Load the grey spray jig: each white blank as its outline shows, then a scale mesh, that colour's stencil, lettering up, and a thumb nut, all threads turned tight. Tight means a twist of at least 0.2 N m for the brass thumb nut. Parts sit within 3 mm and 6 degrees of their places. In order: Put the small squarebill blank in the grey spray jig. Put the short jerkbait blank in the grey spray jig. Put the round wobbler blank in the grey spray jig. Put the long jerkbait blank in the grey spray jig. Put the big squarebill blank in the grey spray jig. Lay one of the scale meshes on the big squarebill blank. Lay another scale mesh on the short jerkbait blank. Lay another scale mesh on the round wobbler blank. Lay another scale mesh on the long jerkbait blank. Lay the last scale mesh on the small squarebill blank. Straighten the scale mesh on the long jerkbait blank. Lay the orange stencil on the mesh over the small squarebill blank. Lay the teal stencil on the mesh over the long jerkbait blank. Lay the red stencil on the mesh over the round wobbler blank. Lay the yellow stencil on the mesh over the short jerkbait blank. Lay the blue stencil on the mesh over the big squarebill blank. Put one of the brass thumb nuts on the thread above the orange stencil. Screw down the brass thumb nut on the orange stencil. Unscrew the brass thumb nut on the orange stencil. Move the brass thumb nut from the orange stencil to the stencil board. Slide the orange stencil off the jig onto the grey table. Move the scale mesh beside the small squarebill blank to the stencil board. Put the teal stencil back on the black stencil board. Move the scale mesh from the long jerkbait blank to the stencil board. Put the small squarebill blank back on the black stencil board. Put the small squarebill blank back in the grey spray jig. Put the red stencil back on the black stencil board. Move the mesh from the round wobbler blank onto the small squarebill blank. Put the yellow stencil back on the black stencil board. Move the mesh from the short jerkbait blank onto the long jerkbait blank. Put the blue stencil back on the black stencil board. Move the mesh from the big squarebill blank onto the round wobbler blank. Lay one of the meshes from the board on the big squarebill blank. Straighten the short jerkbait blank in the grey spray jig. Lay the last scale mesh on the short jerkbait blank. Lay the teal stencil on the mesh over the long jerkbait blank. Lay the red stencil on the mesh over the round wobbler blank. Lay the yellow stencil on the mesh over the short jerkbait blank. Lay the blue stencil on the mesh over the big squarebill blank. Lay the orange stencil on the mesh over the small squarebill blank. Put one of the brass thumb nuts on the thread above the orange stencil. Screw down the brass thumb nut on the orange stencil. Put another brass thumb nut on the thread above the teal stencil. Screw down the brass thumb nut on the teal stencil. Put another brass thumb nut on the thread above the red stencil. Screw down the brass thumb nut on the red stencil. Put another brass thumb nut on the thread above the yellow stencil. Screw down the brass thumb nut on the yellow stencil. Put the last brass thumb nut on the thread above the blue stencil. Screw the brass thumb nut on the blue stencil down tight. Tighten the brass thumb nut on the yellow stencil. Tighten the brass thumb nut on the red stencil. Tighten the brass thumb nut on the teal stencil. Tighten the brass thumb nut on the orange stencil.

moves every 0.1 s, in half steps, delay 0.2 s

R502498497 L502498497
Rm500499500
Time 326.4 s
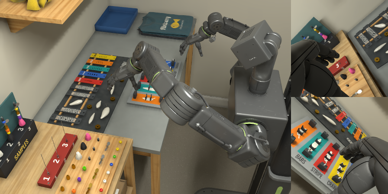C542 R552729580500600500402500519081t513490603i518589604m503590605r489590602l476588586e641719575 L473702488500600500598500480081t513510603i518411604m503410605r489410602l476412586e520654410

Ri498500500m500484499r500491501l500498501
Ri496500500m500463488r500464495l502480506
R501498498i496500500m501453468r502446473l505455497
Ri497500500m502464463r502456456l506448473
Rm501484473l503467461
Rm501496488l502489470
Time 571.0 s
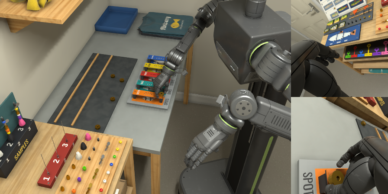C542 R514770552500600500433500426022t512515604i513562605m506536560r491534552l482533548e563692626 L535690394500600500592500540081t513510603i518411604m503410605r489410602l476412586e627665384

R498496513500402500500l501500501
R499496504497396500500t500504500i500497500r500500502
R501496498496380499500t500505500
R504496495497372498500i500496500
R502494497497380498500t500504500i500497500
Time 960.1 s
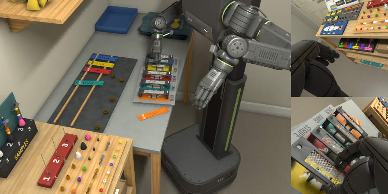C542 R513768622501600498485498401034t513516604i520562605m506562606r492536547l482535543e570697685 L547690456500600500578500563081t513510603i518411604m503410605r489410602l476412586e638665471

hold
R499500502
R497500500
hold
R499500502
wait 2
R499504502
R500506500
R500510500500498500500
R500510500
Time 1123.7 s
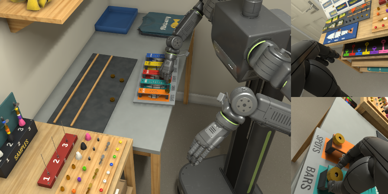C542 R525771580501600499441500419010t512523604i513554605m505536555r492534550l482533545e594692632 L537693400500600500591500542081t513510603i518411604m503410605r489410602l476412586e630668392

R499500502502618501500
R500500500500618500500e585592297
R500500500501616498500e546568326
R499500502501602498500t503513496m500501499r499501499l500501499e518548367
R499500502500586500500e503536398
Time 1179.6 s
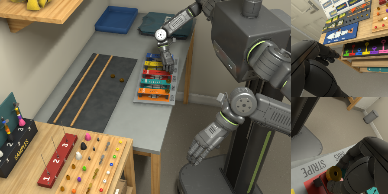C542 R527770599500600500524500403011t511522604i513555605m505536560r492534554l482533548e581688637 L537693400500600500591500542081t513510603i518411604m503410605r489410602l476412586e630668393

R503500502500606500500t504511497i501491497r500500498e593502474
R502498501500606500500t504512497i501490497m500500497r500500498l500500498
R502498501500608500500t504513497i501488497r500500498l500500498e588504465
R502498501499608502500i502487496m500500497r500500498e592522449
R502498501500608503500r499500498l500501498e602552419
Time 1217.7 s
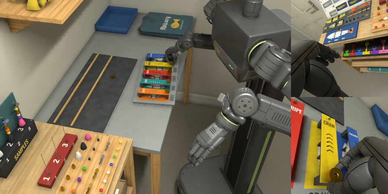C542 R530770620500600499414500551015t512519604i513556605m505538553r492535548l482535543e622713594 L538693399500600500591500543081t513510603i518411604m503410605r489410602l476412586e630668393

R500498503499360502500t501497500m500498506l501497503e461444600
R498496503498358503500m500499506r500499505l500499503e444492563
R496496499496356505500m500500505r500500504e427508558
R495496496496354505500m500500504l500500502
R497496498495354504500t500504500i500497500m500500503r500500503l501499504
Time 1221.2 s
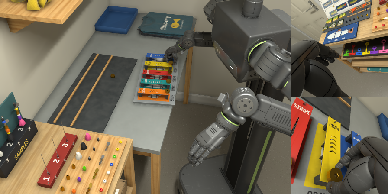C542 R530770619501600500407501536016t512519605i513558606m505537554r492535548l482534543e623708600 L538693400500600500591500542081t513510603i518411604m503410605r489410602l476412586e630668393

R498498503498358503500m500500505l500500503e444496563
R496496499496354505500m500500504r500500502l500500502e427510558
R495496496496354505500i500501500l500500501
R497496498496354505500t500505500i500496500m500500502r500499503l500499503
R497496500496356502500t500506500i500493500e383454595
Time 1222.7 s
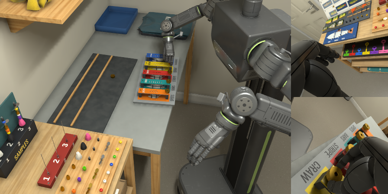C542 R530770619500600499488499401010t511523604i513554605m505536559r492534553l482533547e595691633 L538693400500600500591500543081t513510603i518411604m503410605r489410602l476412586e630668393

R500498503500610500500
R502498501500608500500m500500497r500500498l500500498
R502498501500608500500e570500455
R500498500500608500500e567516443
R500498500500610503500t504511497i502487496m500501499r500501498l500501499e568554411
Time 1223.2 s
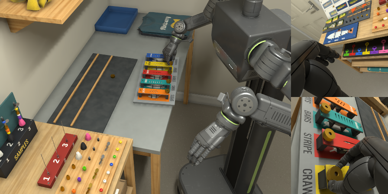C542 R530770619501600500421501439010t511524604i513555605m506537554r492534550l482533545e612692624 L538693400500600500591500543081t513510603i518411604m503410605r489410602l476412586e630668393

R499498502500610503500
R499498502500610503500
R499498502502610501500
R499498502501608498500r499501499l500501499
R500500500501596498500e465594355
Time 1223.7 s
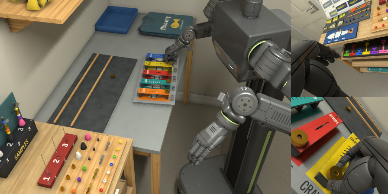C542 R530770620500600499401500514010t513523604i514555605m506537553r492535548l482534543e623710598 L538693400500600500591500542081t513510603i518411604m503410605r489410602l476412586e630668392

R498500499501580498500e465560402
R499498502501552498500
R499498502
hold
hold
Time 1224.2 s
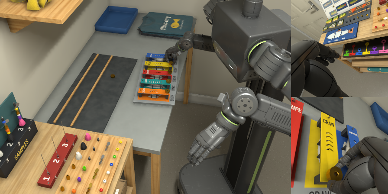C542 R530770620500600499425501567011t512523604i514554605m505537553r491535547l482535543e618723578 L538693400500600500591500543081t513510603i518411604m503410605r489410602l476412586e630668393

hold
R499498502499500502500t502510497i500491497r500501500e506494509
R499498502499496502500t501503499i500497499r500501500e513484527
R499498502500472503500t500499500i500501500r500499500e528456570
R497500500502440501500t500499500i501502500r500499500
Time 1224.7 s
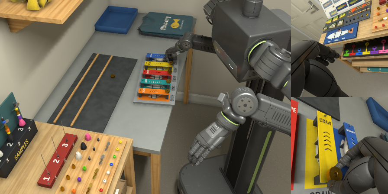C542 R530770620500600499426501568012t512522604i513554605m506537553r491536547l482535543e618722580 L538693400500600500591500543081t513510603i518411604m503410605r489410602l476412586e630668393

R500500500500404500500t500499500e532396650
R503502500498378499500t500499500i500503500e508386658
R503502500498364499500t500495500i500505501m500500501r500500501l500499501e482396646
R500500503499358502500i499507500m500499505r500499503e459442604
R498498503498356503500i499505500m500499506l500498504e443504555
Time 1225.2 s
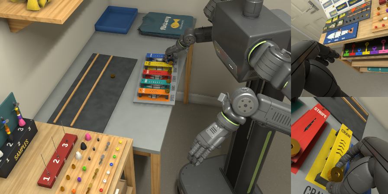C542 R530771619502600499400502505017t512519604i514558605m506537553r492535547l482535543e622703607 L538693400500600500591500542081t513510603i518411604m503410605r489410602l476412586e630668392

R496496499496354505500t500499500i499504500m500499506r500499506e426540530
R495496496496352505500i500503501m500500505l501498503
R497496498496350505500t500504500i500499501r500500505l501500504e395484582
R498496499496350502500t500506500i500495500e378432612
R499496502497356500500i500494500e362404614
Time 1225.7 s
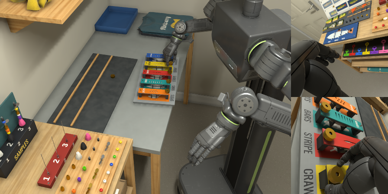C542 R530771619500600501447501415022t512516604i513564606m506536561r492534554l482532548e606704620 L538693400500600500591500543081t513510603i518411604m503410605r489410602l476412586e630668393

R502496501498372499500t500504500i500494500l500500501e367406591
R502498501498400499500t500504500i500494500e390426558
R503498500498456499500t500501500i500498500
R501498498500512500500t500505499i501494498r500500499
R503498500500560500500t501511497i502489497m500500498r500500497l500500498
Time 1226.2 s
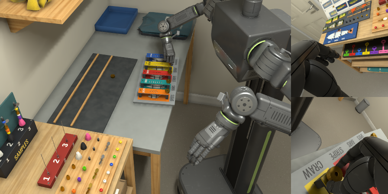C542 R530770619500600499527499404013t513521605i513556606m506536562r492534556l482533550e583688637 L537693400500600500591500543081t513510603i518411604m503410605r489410602l476412586e630668393

R502498501500590500500t501515496i502486496m500500497l501500498
R502498501500604500500
R502498501500610500500t503516496i502487496m500500497r500500498l501500498
R502498501500610500500r500500498
R502498501500612500500m500500497r500500498l500500498
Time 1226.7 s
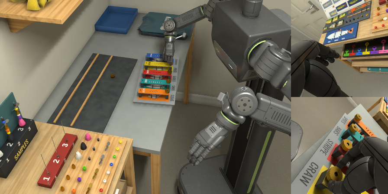C542 R530770619500600500469500405010t511523604i513554605m506536559r492534553l483533548e597691632 L538693400500600500591500543081t513510603i518411604m503410605r489410602l476412586e630668392

R502498501500612500500i501487496r500500498l500500498
R502498501500612500500t505514496m500500497r500500498e574506450
R502498501499612502500t505513496i500488496r500500498l500500498e571518440
R500498500499610502500t505512497i501488497m500500498r500501498l500501498e571554410
R500498500500610503500t504510497i501489497m500501498
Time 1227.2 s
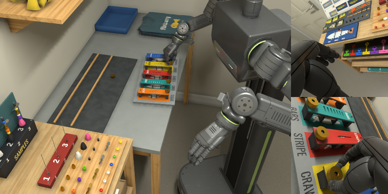C542 R530770620502600500409501458010t512524604i513555605m506537555r492534550l482533545e614692622 L538693400500600500591500543081t513510603i518411604m503410605r489410602l476412586e630668393

R499498502502612501500
R499500502502614501500t503509497i501490497r500501499l500501499
R499500502502612501500t502509498i501491498
R500500500501600498500t502511497e466596351
R500500500501582498500t501509498i501492498e467562404
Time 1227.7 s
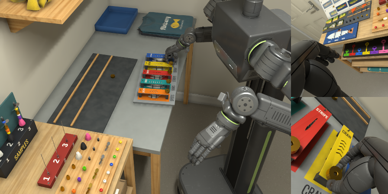C542 R530770620500600499407500537011t513522604i513554605m506537553r492535548l482534543e622715591 L538693400500600500591500543081t513510603i518411604m503410605r489410602l476412586e630668393

R499498502500552500500t501503499i500497499e479528457
R498498503499522502500t501499500i500500499e499500504
R499500502500480500500t501499500i500501500e522462561
R499500502503442500500t501498500i500502500
R500502500501404498500t501498500i500503500e530396649
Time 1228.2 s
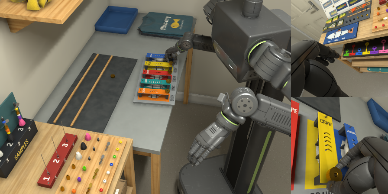C542 R530770620499600499423500564013t513521604i513555605m506537553r492535547l482535543e619720583 L538693400500600500591500542081t513510603i518411604m503410605r489410602l476412586e630668393

R503502500498378499500t500495500i500506500m500500502r500500501l500500501e508386658
R502500501497364500500i500506500m500499505r500498503l500499503e482396646
R500498503499358502500t499497500m500500505r500499505l500498505e460440605
R498498503498356503500i500503500m500500505e443504555
R496498499496354505500m500500505r500500502l500500503e426542530
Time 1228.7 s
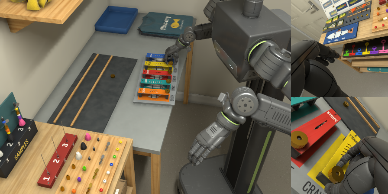C542 R531771619502600500401502485021t513516604i512562605m506537557r492534550l482533545e620701612 L538693400500600500591500542081t513510603i518411604m503410605r489410602l476412586e630668393

R495496496496352505500i501502500r500500502l500500502
R495496496496350505500t500504500i501499501m500500503r500500503l501500502e395484582
R497496500496352502500t500505500i500496500e376432612
R499496502497356500500t500505500i500493500e362404614
R502498501498372499500t500504500e367406591
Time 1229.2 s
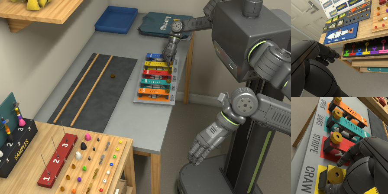C542 R530771619500600500467500406019t513518604i513562606m506537562r492534555l482533549e601701625 L538693400500600500591500542081t513510603i518411604m503410605r489410602l476412586e630668393

R502498501498398499500t500504500i500495500e389428557
R503498500498454499500t500501500i500499500
R500496500500512500500t500505499i500495499m500500499
R503498500500562500500t500510497i501490497m500500497r500500498l500500498
R503498500500590500500t501514496i502487496
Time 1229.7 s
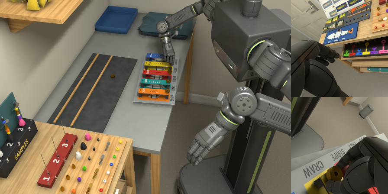C542 R530770619500600499524499403013t513522605i513556605m506537562r492534555l482533550e583688636 L537693400500600500591500542081t513510603i518411604m503410605r489410602l476412586e630668393

R503498500500604500500m500500497r500500497
R502498501500610500500t503515496i502487496m500500497l501500498
R502498501500612500500r500500498
R502498501500612500500t504515496m500500497r500500498l501500498
R502498501500612500500r500500498l500500498
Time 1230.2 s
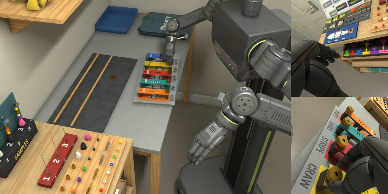C542 R530771619500600500453500411010t511523604i513554605m506537558r492534552l483533547e601691630 L538693400500600500591500543081t513510603i518411604m503410605r489410602l476412586e630668393

R500498503500610500500e573502454
R502498501500610500500t505514496m500500498r499500498l500500498e570518442
R500498500500610503500
R500498500500612503500e564592373
R499498502500612503500m500501498r500501499l500501499
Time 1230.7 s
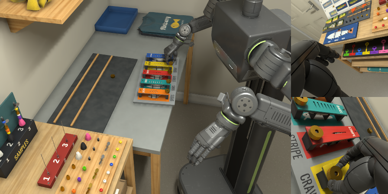C542 R530771620502600499404501473010t512524604i513555605m506537554r492534549l482533544e617694619 L538693400500600500591500543081t513510603i518411604m503410605r489410602l476412586e630668393

R499498502502612501500
R499498502501610498500
R498500499501600498500e466596351
R498500499501582498500t502514496r500501499l500501500e465562400
R499498502502554501500
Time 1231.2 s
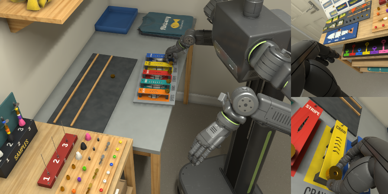C542 R530770620500600499413501549011t513523604i513554605m506538553r492534548l482534543e620719585 L538693400500600500591500542081t513510603i518411604m503410605r489410602l476412586e630668392

R499498502
hold
hold
hold
Rt503511497i501491498r500501499e504494515
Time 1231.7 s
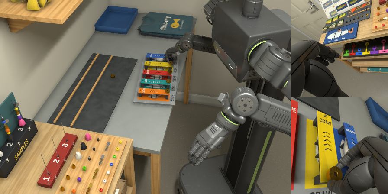C542 R530770620499600499427500568011t513523604i513554605m506538552r492535547l482535543e618723577 L538693400500600500591500543081t513510603i518411604m503410605r489410602l476412586e630668393

R498500503499496502500t501504499i500497499r500501500e511484533
R499500502500472500500t500499500i500501500r500499500e525458571
R499500502500444500500t500499500i500501500r500499500
R500500500501412498500t500499500i500502500e529400643
R500502500498388499500t500499500i500503500e512388655
R502500501498372499500t500495500i501506500m500500502r500500501l500500501e486390651
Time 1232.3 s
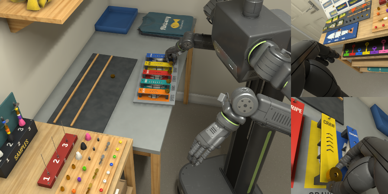C542 R530770620500600500415500552014t513520605i513556605m506538552r492535547l482535543e622713593 L538693399500600500591500542081t513510603i518411604m503410605r489410602l476412586e630668393

R500500503497368500500i500507500m500499505r500499503l500499503e463418622
R498498503499366502500e449472577
R497498500498364503500m499500505r500499505l501498503e440526535
R497496498496362505500i500502501m499500505l501499503e427540528
R498496496495362504500t500505500i500499501m500500505r500500505l500499504
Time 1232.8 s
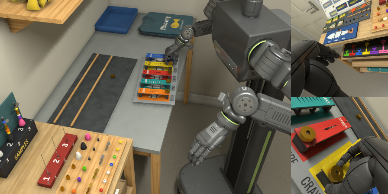C542 R531771620502600501407502463022t513515605i513563605m506537557r492534550l482534546e616701616 L538693400500600500591500542081t513510603i518411604m503410605r489410602l476412586e630668393

R497496498496362502500t500506500i500492500l500500503e397480576
R497498500499366502500i500494500e386440595
R500498503499382502500t500505500i500494500e387424590
R502498501498406499500t500502499i500498499e403432568
R502498501498460499500t500507498i501492498m500500499r500500499l500500499
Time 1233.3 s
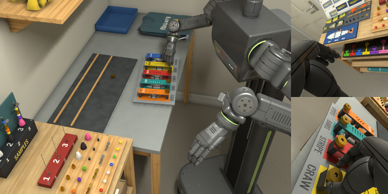C542 R530771619499600500482500402015t513520605i513558605m506537562r492534556l482533550e595696630 L538693400500600500591500542081t513510603i518411604m503410605r489410602l476412586e630668393

R503498500498512499500t501513497i502488497m500500497r500500497l500500498
R503498500500556500500t501515496i502486496l501500498
R503498500500582500500m500500497l501500498e574524463
R502498501500596500500t502515496m500500497r500500498l501500498e591548437
R500500500500602500500r500500498e594558423
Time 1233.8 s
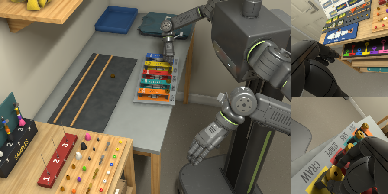C542 R530771619500600499490499400010t512523604i513554605m506537560r492534553l482533548e595693631 L537693400500600500591500542081t513510603i518411604m503410605r489410602l476412586e630668393

R500500500500604500500i502487496m500500497r500500498l500500498
R500500500500604500500
R502500501500602500500t504514496m500500498r500500498l500500498
R500498500500602500500m500500498r500500498
R500498500500602500500
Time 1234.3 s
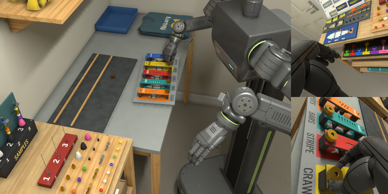C542 R530771619500600500425500434010t511523604i513554605m506537556r492534551l482533546e613702617 L538693400500600500591500543081t513510603i518411604m503410605r489410602l476412586e630668393

R500500500500602500500
R500500500500602500500t504514496m500501498r499501499l500501499e530572378
R499500502502604501500
R499500502502604501500e486592346
R500500500501602498500e476572373
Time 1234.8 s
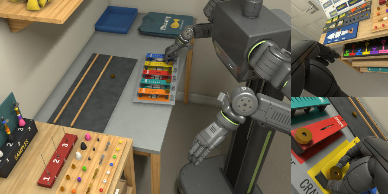C542 R530771620500600499400501503010t512523604i513555605m506538553r492534549l482533544e622712596 L538693400500600500591500543081t513510603i518411604m503410605r489410602l476412586e630668392

R500500500501590498500r500501499l500501499e474550411
R499500502501574498500t503511497i501490497e477532446
R499498502500548500500t501504499i500497499l501500500e487516478
R499498502499520502500t500499500i500501500r500499501l500499501e502496511
R499500502500482500500t500499500i500501500e522464561
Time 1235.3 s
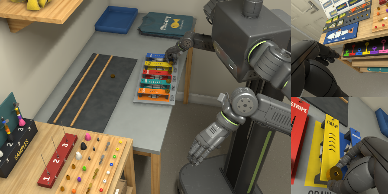C542 R530771620500600499423501563011t513523604i513554605m506538552r492535547l482535543e618723578 L538693400500600500591500543081t513510603i518411604m503410605r489410602l476412586e630668393

R499500502503446500500t500498500i500502500
R500502500501410498500i500502500e535402642
R500502500500386500500t500495500i500506500m500499502r500500501l501500501e516392653
R502502501497372500500t500494500m500499505r500500503l500500502e491396647
R500500503499368502500t501496500i500504500l500500503e468428615
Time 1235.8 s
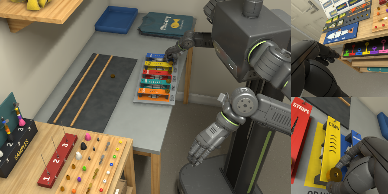C542 R530771619501600500407501538016t512520604i513557605m506538552r492534549l482534544e623709599 L538693399500600500591500543081t513510603i518411604m503410605r489410602l476412586e630668393

R498498503499366502500t500498500i499503500m500500505e451478573
R497498500498364503500m499500505r500500502e436522540
R497498498496362505500i500502501l500500501e422528542
R498498496495362504500t500504500i500499501m500500503r500500504l501499503e410500565
R498496499496362502500t500506500i500496500e397472586
